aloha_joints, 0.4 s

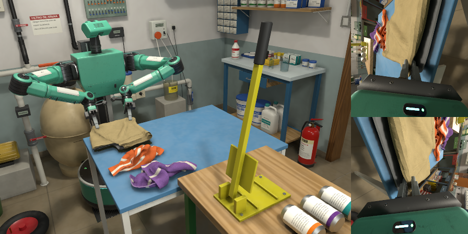R joints 101 43 -128 140 -159 82 27, 498 -180 881, 78 -4 -63, 63 -4 78, 10. L joints 94 25 -116 130 22 -78 25, 511 23 882, 76 -24 -60, -62 3 -79, 7. Torso joints 564. Base. Camera 2021 -519 1586, -79 45 -41, 52 86 -5
[1.634, 0.431, -2.020, 2.272, 0.385, -1.353, 0.439, 0.06, 1.769, 0.752, -2.229, 2.441, -2.769, 1.427, 0.471, 0.09, 0.564, 0.000, 0.000, 0.000]

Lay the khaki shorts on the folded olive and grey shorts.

[1.647, 0.436, -2.009, 2.262, 0.408, -1.337, 0.423, 0.25, 1.782, 0.757, -2.221, 2.430, -2.752, 1.412, 0.454, 0.25, 0.564, 0.000, 0.000, 0.000]
